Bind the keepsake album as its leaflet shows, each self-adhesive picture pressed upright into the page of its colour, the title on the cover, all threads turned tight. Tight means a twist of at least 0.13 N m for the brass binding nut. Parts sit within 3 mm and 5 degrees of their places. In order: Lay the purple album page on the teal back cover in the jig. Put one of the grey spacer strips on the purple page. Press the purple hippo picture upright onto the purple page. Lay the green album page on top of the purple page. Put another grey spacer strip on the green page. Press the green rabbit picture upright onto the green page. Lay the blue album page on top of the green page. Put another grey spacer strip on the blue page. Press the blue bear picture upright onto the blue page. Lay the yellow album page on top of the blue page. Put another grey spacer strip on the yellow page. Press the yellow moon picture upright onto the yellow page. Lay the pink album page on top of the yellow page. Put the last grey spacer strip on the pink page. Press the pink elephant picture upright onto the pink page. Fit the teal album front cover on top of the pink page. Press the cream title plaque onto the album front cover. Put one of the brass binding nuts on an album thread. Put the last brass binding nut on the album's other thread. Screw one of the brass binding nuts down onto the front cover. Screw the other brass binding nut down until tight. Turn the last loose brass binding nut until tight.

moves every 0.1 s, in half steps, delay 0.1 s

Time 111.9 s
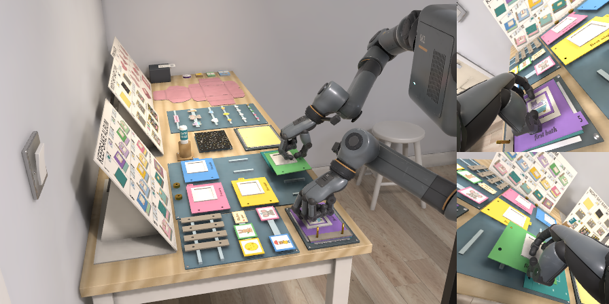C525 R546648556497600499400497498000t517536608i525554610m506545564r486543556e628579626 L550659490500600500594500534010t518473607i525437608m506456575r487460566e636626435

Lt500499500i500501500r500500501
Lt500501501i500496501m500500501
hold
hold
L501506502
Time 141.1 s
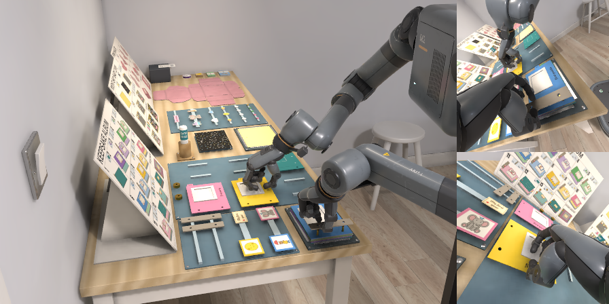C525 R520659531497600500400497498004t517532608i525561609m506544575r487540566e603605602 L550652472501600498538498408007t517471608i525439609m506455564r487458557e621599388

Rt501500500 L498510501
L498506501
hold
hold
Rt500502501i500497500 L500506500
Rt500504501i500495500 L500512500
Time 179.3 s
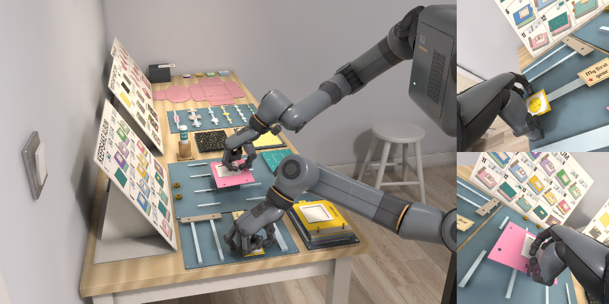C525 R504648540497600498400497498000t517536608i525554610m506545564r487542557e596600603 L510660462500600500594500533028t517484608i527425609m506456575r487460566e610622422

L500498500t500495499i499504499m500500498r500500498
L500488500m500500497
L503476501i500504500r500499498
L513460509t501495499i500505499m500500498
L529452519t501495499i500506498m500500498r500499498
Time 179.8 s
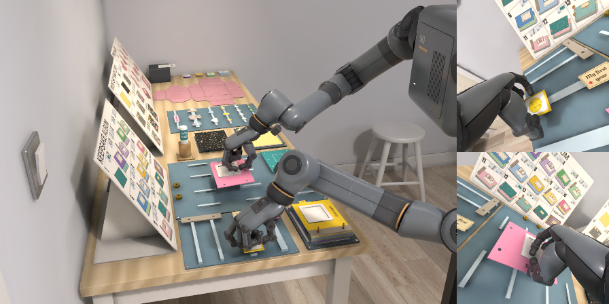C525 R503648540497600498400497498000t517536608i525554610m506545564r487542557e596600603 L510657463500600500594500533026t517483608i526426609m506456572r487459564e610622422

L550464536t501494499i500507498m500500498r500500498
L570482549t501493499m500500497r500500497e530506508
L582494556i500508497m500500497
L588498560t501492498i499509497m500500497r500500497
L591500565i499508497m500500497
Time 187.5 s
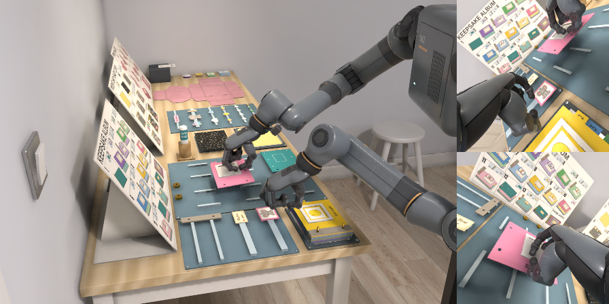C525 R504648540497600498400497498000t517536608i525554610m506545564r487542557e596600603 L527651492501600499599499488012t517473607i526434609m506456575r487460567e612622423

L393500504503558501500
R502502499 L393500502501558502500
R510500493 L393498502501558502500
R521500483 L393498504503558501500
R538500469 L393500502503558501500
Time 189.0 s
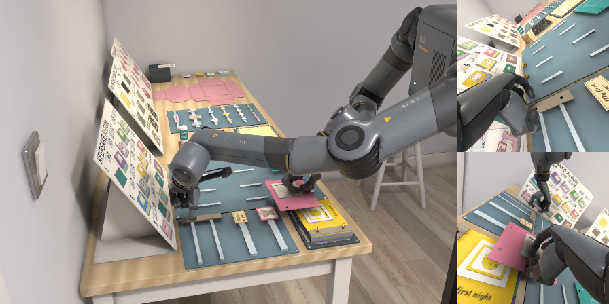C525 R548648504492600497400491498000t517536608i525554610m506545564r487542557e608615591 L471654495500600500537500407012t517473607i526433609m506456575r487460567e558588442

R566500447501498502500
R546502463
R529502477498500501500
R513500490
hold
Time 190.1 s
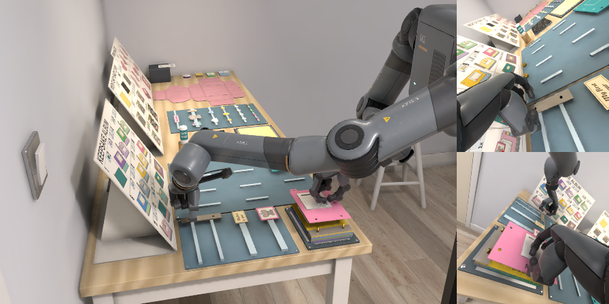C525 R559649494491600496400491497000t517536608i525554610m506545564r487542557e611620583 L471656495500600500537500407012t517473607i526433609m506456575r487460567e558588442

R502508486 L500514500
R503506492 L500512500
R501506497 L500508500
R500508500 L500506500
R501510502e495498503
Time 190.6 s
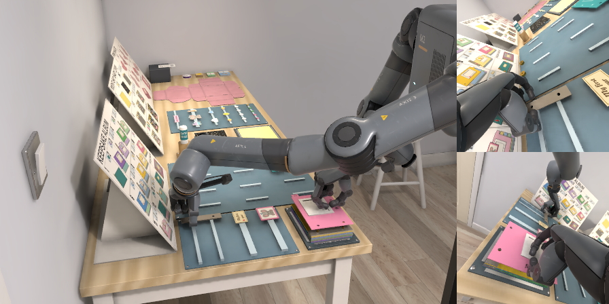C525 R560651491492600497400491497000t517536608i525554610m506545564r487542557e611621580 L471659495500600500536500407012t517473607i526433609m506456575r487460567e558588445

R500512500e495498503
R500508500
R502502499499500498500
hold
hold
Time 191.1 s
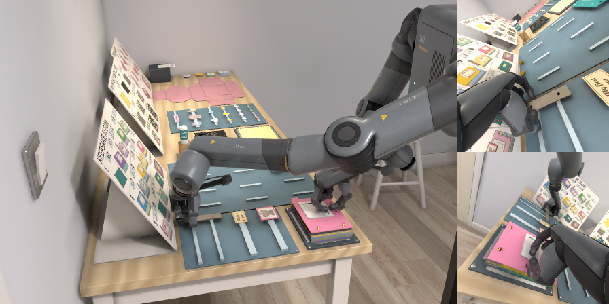C525 R560653491492600497400492497000t517536608i525554610m506545564r487542557e610621580 L471660495500600500536500407012t517473607i526433609m506456575r487460567e558588445

hold
R500504500 Lt500498500i500502500
R500508500 Lt500496500i499505500
R501508502
R501506502t504518490i499483487r500500499 Lt500497500i499505500
Rt501506497i499493496 Lt500500501i500502500
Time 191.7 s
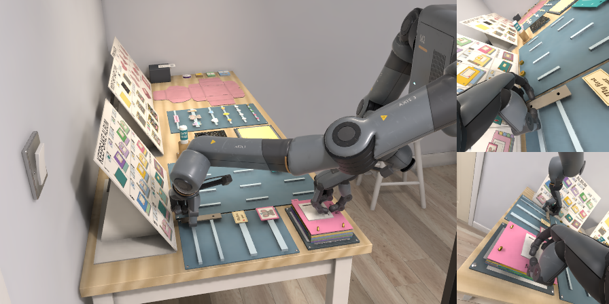C525 R560654491492600496400492497000t517536608i525554610m506545564r487542557e610621580 L471660495500600500536500407007t517470607i525437609m506456575r487460567e558588445

Rt500499500i500501500r500500501 Lt501494497i499507496m500500498r500500499
Rt500498500r500500501 Lt502485493i499514491m500500497r500500497
Rt500498500i500503500 Lt504479488i499520486m500500497
Rt500496500i501505500m500500502r500499501 Li499520487m500500497r500500497
Rt500496500i500506500m500499505r500499505 Lt504477487i498521486m500500497r500500497
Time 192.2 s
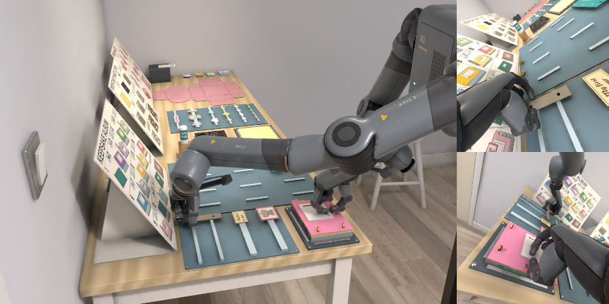C525 R560654491492600496400492497000t517534608i525556610m506545564r487542558e611621581 L471659495500600500536500407007t517470608i525438609m506456572r487460564e558588445

Rt500498499i500504499m500498507r500498506 Lm500500497r500500497
Rm500499507r500499506 Li498522486m500500497r500500497
Rm500500506r500499504
Rr500500503 L500500500m500500497r500499497
L500490500
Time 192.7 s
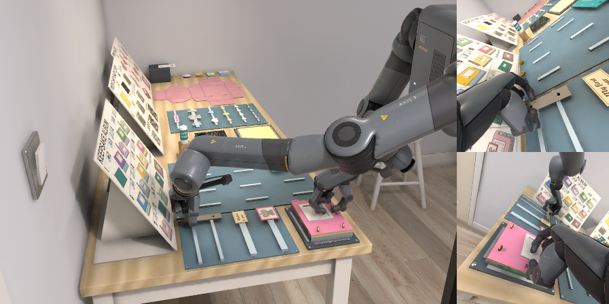C525 R560654491492600496400492497004t517532607i525561609m506543573r487540565e611621581 L471659495500600500536500407006t517470608i525438609m506456568r487460560e558588445

R500498500 L502478499m500500497r500499498
R500488500 L512462497
R499480503 L525452492m500499498r500499499
R496480515 L547460487
R493486532 L569476483
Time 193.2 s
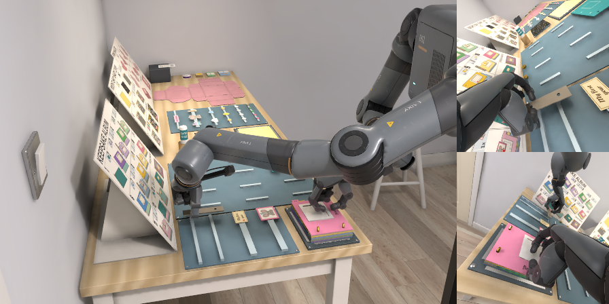C525 R560652492492600496400492497004t517532607i525561609m506544574r487540566e611620582 L474651494500600500536500407007t517470608i525439609m506455564r487458557e562592432

R487494561497500499500 L587490479
R481498586496500497500t500497500i500503500e520464584 L596496474
R479500601496498495500t500492501i501508500e526448596 L601500474
R475500607494498496500e533438597 L601500474501500497500
R474500609495498498500t500495500e536430594 L598502473
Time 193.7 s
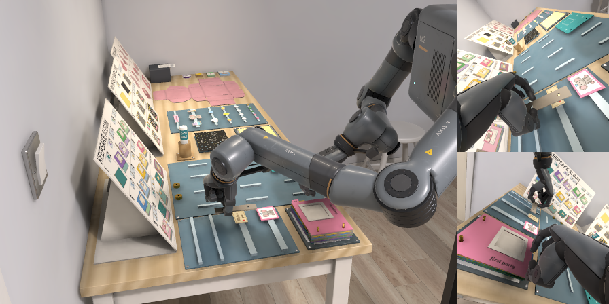C525 R556650509494600494400494497009t517529607i526564609m506544574r487540566e615613598 L496649488499600500536500407007t517470608i525439609m506455564r487458557e576599414

R475498611496500497500e537422587 L600502473
R475498611496500497500e536412576 L600500473
R474498609495498498500e534406568 L598500473
R474500609494498496500e532402558 L598502473
R475500611496500495500e527402547 L596502474501498497500
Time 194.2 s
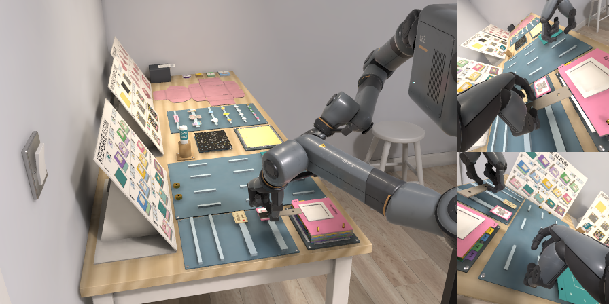C525 R549650539497599489400497496016t517524607i526569609m506544574r487540566e625591620 L523649480500600500537500407007t517470608i525439609m506455564r487458557e596600397

R474498609496500497500e522402538 L586500477
R474498609495500498500 L575500480499500498500
R475500611495500498500 L551500487
R474500609496498495500 L530502493
R474502609496498495500 L514500496
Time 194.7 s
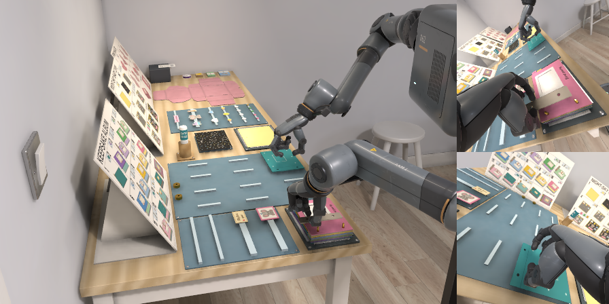C525 R542650568500599484400500495016t517524607i526569609m506544574r487540566e630565629 L545649475500600500537500407007t517470608i525439609m506455564r487458557e613596387

R474504608495500498500
R476516600495500498500
R479526587
R485526562499500498500
R491520537499500498500
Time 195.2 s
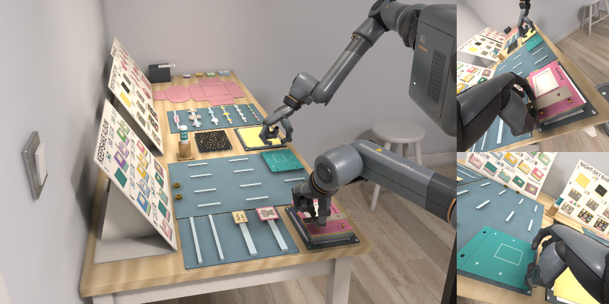C525 R536654595503598479400502494016t517524607i526569609m506544574r487540566e627554630 L546649474501600500537500407007t517470608i525439609m506455564r487458557e615595387

R495508518
R500502504
hold
hold
L505502497
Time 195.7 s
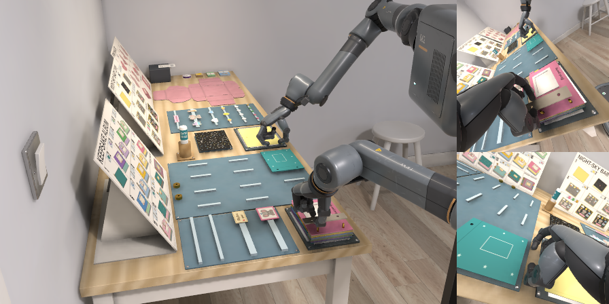C525 R535657601504598479400503494016t517524607i526569609m506544574r487540566e625554630 L546649474501600500537500407007t517470608i525439609m506455564r487458557e615595387

L512506492498500501500
L514508491496498502500
L514508493
L511506495
L505506497
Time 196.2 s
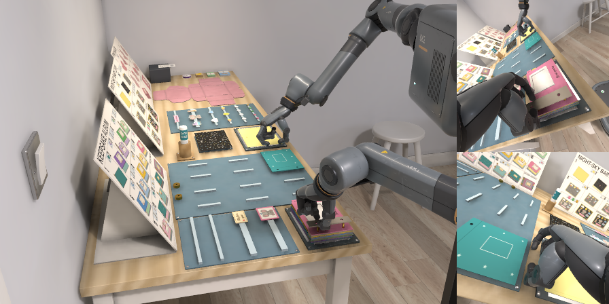C525 R535657601504598479400503494016t517524607i526569609m506544574r487540566e625554630 L549650472500600498538498408007t517470608i525439609m506455564r487458557e618594386

L502508499
L502510499497500499500
L500510500
L500510500500500500500
L500506500
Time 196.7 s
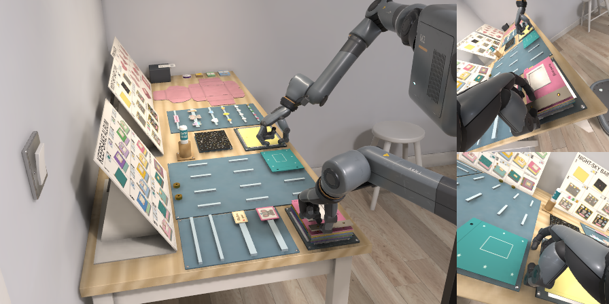C525 R535657601504598479400503494016t517524607i526569609m506544574r487540566e625554630 L550653472500600497538497408007t517470608i525439609m506455564r487458557e618595386

hold
hold
L500504500
L500508500
L500508500
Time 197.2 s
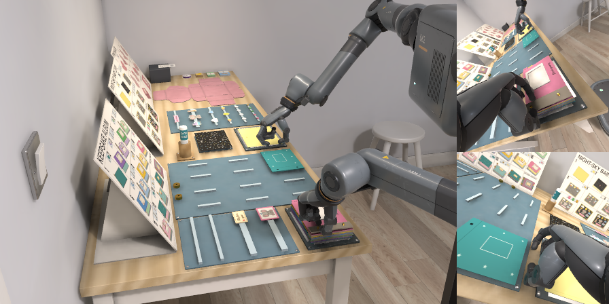C525 R535657601504598479400503494016t517524607i526569609m506544574r487540566e625554630 L550654472500600498538498408007t517470608i525439609m506455564r487458557e618596386

Lt504482490i499517490
L500502500t501493497i499506497
Lt500501500i500499500
Lt500502500
Lt500503500i500498500
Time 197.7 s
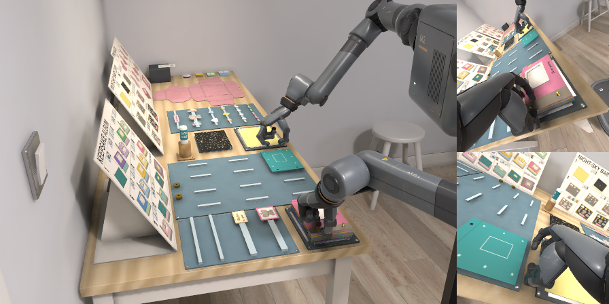C525 R535657601504598479400503494016t517524607i526569609m506544574r487540566e625554630 L550655472500600498538498408007t517470608i525439609m506455564r487458557e618596386

Lt500504500i500495500m500500502r500501501
Lm500501505r500501505
Lt500501500m500502507r500501505
L502498499m500501507r500501506
L502490499t501499499m500500506r500501505
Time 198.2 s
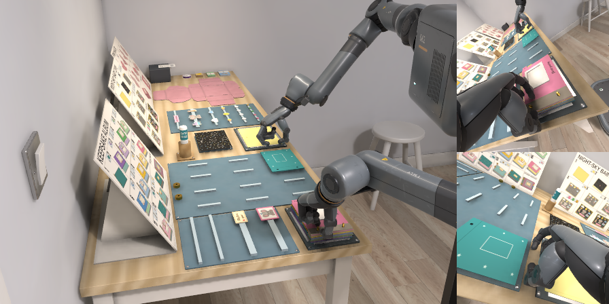C525 R535657601504598479400503494016t517524607i526569609m506544574r487540566e625554630 L550655472500600498538498408013t517474608i526434609m506457570r487459562e618596387

L500480500
L498476501500498500500r500500502
L495480503500494500500m500500501r500500501
L489488510500484500500
L482496518500472500500t500503500i500498499
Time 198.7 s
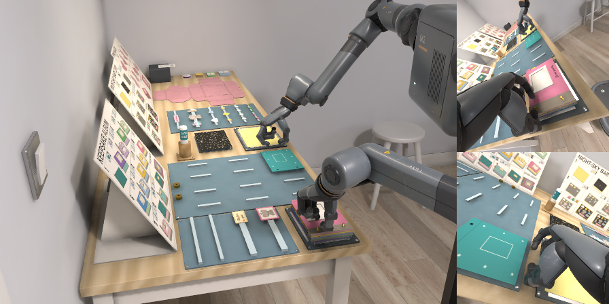C525 R535657601504598479400503494016t517524607i526569609m506544574r487540566e625554630 L549650473500600498541498409012t517473607i526433609m506456574r487460566e618595386

L474500525500458500500t500509502i501492500
L466500531501448502500t500513503i501487503
L462500536501442502500t500512504i501488504
L460500537499438503500
L456498538499436503500
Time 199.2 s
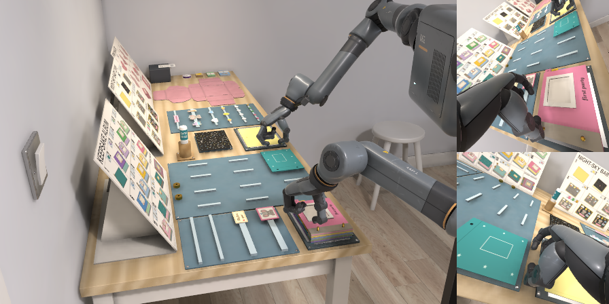C525 R535657601504598479400503494016t517524607i526569609m506544574r487540566e625554630 L541650480501600499577498436032t517487611i527420612m506456575r487460566e620609398

L457500540499436503500
L459500539499436503500
L458500538499436503500
L458500538499436503500
L460502537499438503500
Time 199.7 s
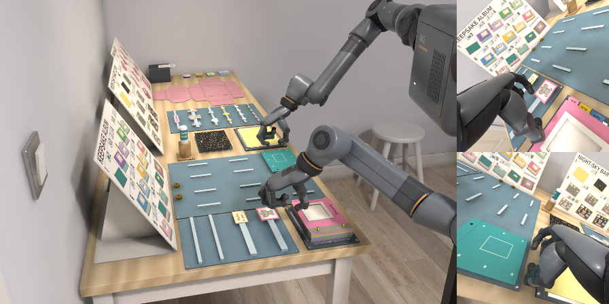C525 R535657601504598479400503494016t517524607i526569609m506544574r487540566e625554630 L529650490501600499600499491035t517489612i527419613m506456575r487460566e616623423

L465512534501446502500e463506571
L473520528501456502500e454496539
L482520518499470503500e460494519
L488516508498482501500e474494510
L495508503500492500500e488496503
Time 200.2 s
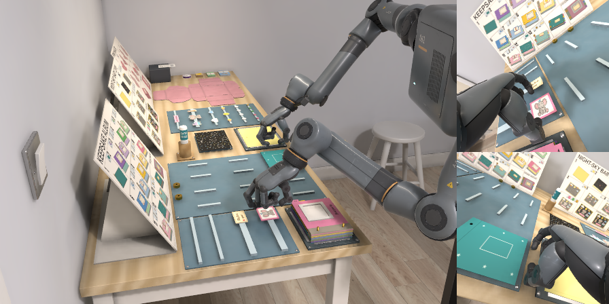C525 R535657601504598479400503494016t517524607i526569609m506544574r487540566e625554630 L522654498500600500595500531035t517489612i527419613m506456575r487460566e606625439

L499502503
hold
hold
L499506498
L499512498e492496488
L501516497e493496486
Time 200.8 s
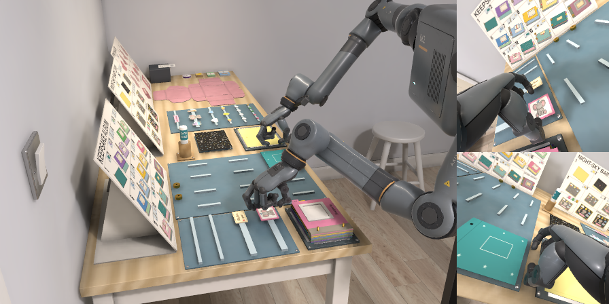C525 R535657601504598479400503494016t517524607i526569609m506544574r487540566e625554630 L521655498500600500594500533035t517489612i527419613m506456575r487460566e604624440

L501516497
L502518499
L500516500
L500512500
L500506500
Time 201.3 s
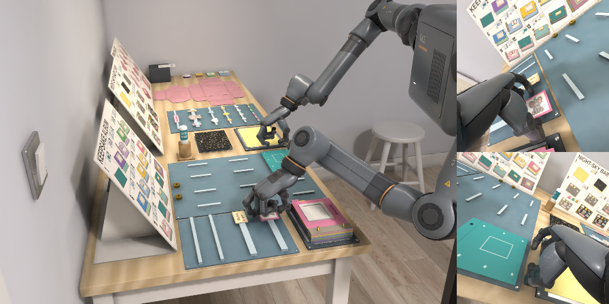C525 R535657601504598479400503494016t517524607i526569609m506544574r487540566e625554630 L521660498500600500594500533035t517489612i527419613m506456575r487460566e604624438

hold
hold
Lt500497496i500503496
Lt500495496i500505496
Lt500495497i500505497
Lt500495499i500504499
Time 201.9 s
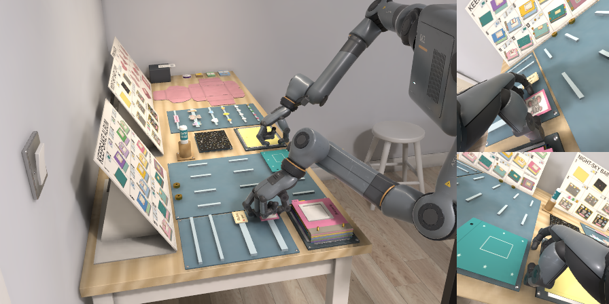C525 R535657601504598479400503494016t517524607i526569609m506544574r487540566e625554630 L521660498500600500594500533028t517484608i527423609m506456575r487460566e604624438

Lt500498499i500501499
Lt500496499i500503499m500500499r500500499
Lm500500498r500500498
L499490498t500496500i500503500m500500497
L499476498i500503500r500499498
L502460499t501495499i500504499m500500498r500499498
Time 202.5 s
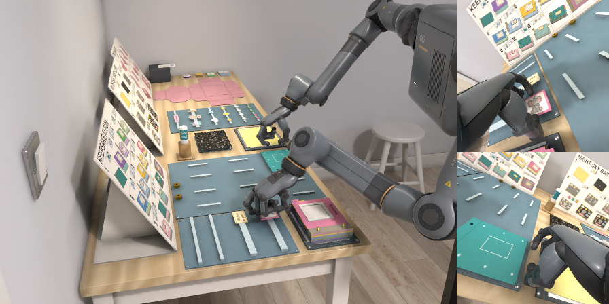C525 R535657601504598479400503494016t517524607i526569609m506544574r487540566e625554630 L521659498500600500594500533025t517482608i527425609m506456572r487460565e604624438

L511452499t501494499i500505499m500500498
L531462494i500506498m500500498r500500498
L553482490t501493498i500507498m500500497r500500498
L576494484r500500497e549508468
L593498481500500500500t501492498i499508497m500500497e561506460
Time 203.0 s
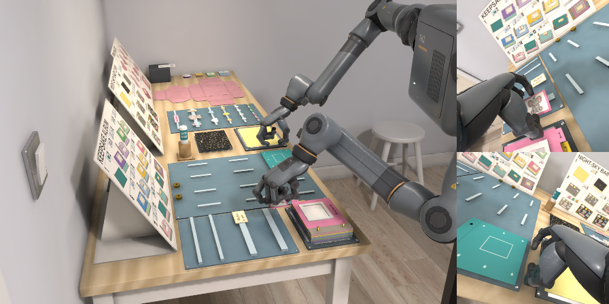C525 R535657601504598479400503494016t517524607i526569609m506544574r487540566e625554630 L532650496500600500594500533025t517482608i527425609m506456568r487459561e610625434

L591502481t501491498i499509497r500499498e564502463
L581506484m500500498r500499498e560500467
L559512490m500499498r500499498
L537514494m500499498r500499498
L516510497m500499498
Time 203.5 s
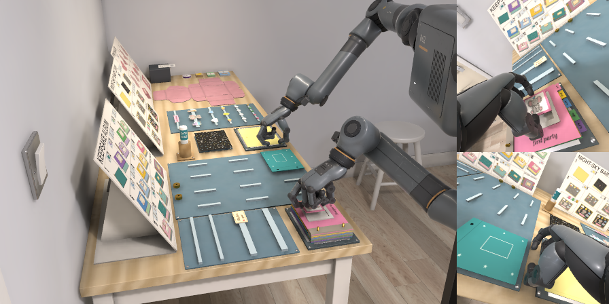C525 R535657601504598479400503494016t517524607i526569609m506544574r487540566e625554630 L550652492499600500594501533025t517482608i527425609m506456565r487458558e623625427

hold
hold
hold
L501502497505500502500
L505506496511498504500
L505508496510498502500
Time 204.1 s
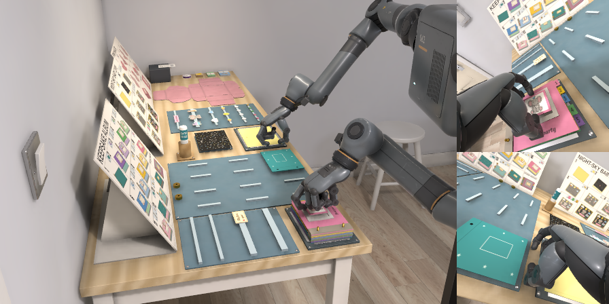C525 R535657601504598479400503494016t517524607i526569609m506544574r487540566e625554630 L552653491499600503594501533026t517482608i527425609m506455564r486457557e626624425

L501506497505498502500
hold
L500502500
hold
hold
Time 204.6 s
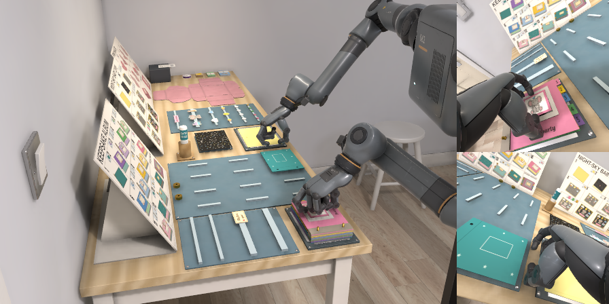C525 R535657601504598479400503494016t517524607i526569609m506544574r487540566e625554630 L552654491497600506594500535026t517482608i527425609m506455564r486457557e628624424

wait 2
L502500499
hold
Lt501494499i499507498
Lt501498500i500502500
Lt500501500i500499500
Lt500502500i500498500
Lt500503500i500497500
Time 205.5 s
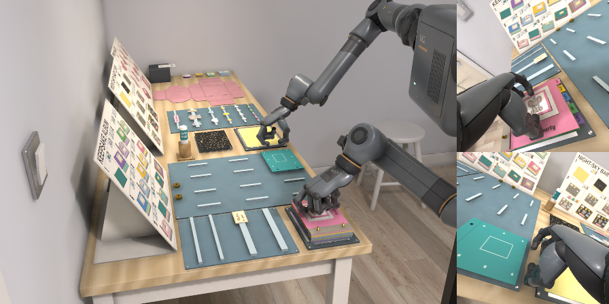C525 R535657601504598479400503494016t517524607i526569609m506544574r487540566e625554630 L552654491497600506594500535026t517482608i527425609m506455564r486457557e628624424

Lt500503501m500501504r500501503
Lm500500506r500502506
Lm500500506r500502507
Lt501498499i500502500m500501508r500501507
L500498500t500492499i499508500m500501506
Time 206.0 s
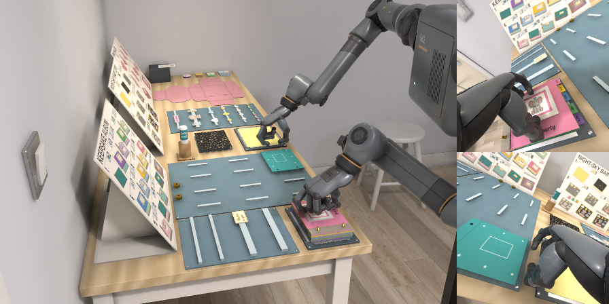C525 R535657601504598479400503494016t517524607i526569609m506544574r487540566e625554630 L552654491497600506594500535030t517485609i527422609m506455569r487459563e628624424

L500496500t500489499i499512500
Lt500493499i500502499
Lt501492498i500507497m500500498r500500498
Lt500502500i499503500m500499500r500501500
Lt500501501m500500501
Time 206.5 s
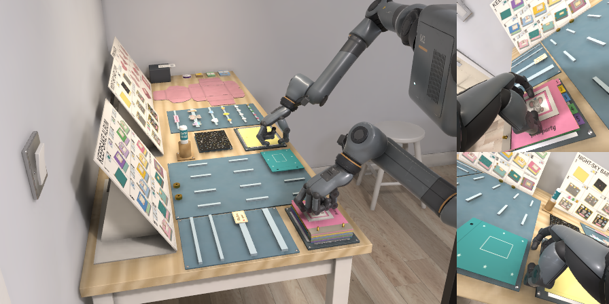C525 R535657601504598479400503494016t517524607i526569609m506544574r487540566e625554630 L552654491497600506594500535014t517475607i526431608m506456575r487459566e628624424

Lt500500501m500500501r500500501
Lt500497500
Lt501494498i500507497m500500498r500499499
L497506499494502496500t500499499i500502499m500500499r500499500
L497510499488504494500t499500500i500499500m500500501r500500501
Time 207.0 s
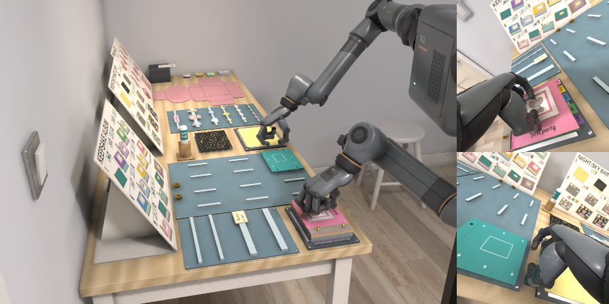C525 R535657601504598479400503494016t517524607i526569609m506544574r487540566e625554630 L552654491498600506594500534008t518471607i525438608m506456574r487459566e627624424

L497512499489502496500t499501501m500500501r500500501
L498510501i500498501
hold
Li500498502
L499498498t500501502
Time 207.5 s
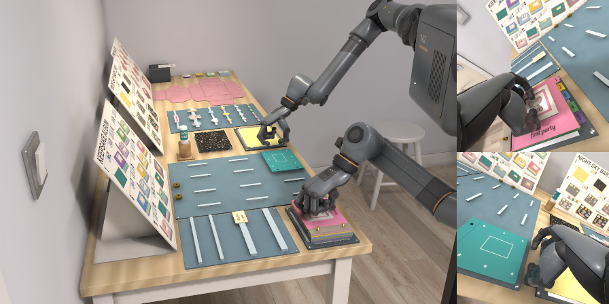C525 R535657601504598479400503494016t517524607i526569609m506544574r487540566e625554630 L552655491500600500594500533009t517471607i526436608m506456575r487459567e625625426

L500488500t500502502
L499476512502500499500i500498501
L497468526503500501500t501500500i500500499
L494478547505500502500t500500499e474506534
L491492560505500502500e467506538
